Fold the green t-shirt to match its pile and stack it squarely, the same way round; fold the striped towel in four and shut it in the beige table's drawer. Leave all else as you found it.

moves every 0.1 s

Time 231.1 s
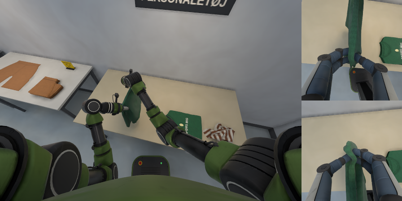C558 R465659386512584553598500479001t500491642i512509645m488510645e527640286 L453659335512584553598500478002t500510642i512490645m488490645e450658237 E500557

B514563499
B514565500
B514566500
B515567500
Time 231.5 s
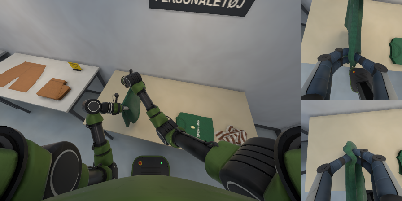C558 R465659386512584553598500479001t500491642i512509645m488510645e527640286 L453659335512584553598500478002t500510642i512490645m488490645e450658237 E500557

B515568500
B515569500
B515570499
B515570499
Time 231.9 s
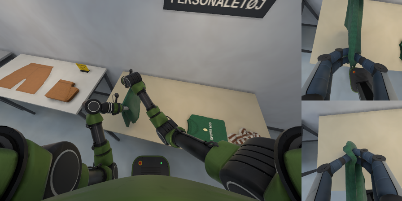C558 R465659386512584553598500479001t500491642i512509645m488510645e528640286 L453659335512584553598500478002t500510642i512490645m488490645e450658237 E500557

B515570500
B515569500
B515569499
B515568499
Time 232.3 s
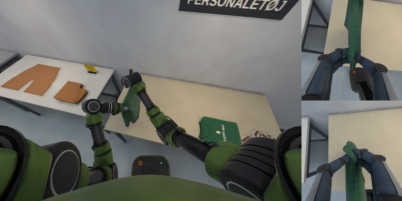C558 R466659386512584553598500479001t500491642i512509645m488510645e528640286 L453659335512584553598500478002t500510642i512490645m488490645e451658237 E500557

B515567500
B514565500
B513563500
B513562500
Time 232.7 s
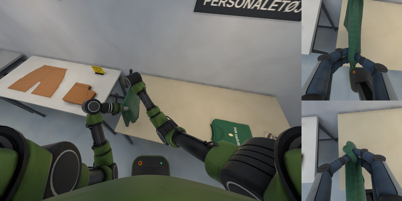C558 R466659386512584553598499479001t500491642i512509645m488510645e528640285 L454659335512584553598500478002t500510642i512490645m488491645e451658237 E500557

B513560500
B513557499
B512554499
B511552500
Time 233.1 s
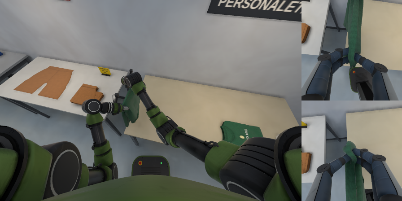C558 R466659386512584553598499479001t500491642i512509645m488510645e527640286 L454659335512584553598500478002t500510642i512490645m488491645e450658237 E500557

B510549500
B510546500
B509543500
B509539500
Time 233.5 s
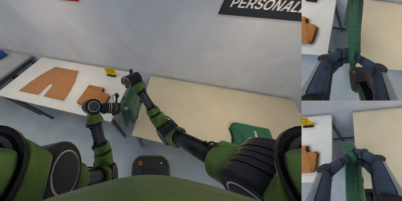C558 R466659386512584553598499479001t500491642i512509645m488510645e527640286 L454659335512584553598500478002t500510642i512490645m488491645e449658237 E500557

B508535499
B507531500
B506527500
B505523500
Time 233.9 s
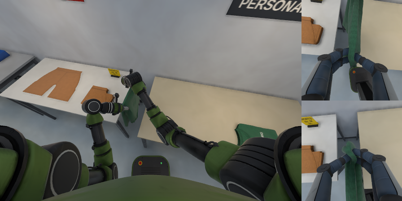C558 R466659386512584553598499479001t500491642i512509645m488510645e526640286 L454659335512584553598500478002t500510642i512490645m488491645e449658237 E500557

B504519500
B503515500
B502511500
B501507500
